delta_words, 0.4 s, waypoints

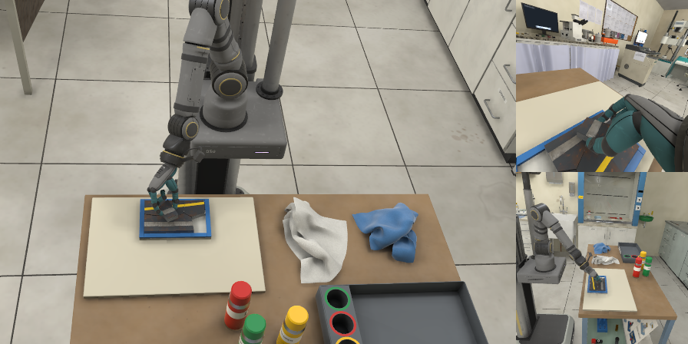R -71 1232 935, 32 83 -47, -83 1 -55, 16, tips 13 19 104, 13 59 105, 5 37 54. Base. Camera 1302, 10 75 66, 99 -13 0

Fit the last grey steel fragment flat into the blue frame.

R right 69 near 6 cw 22 close 15t501514496i502486496m500501499 B500500500
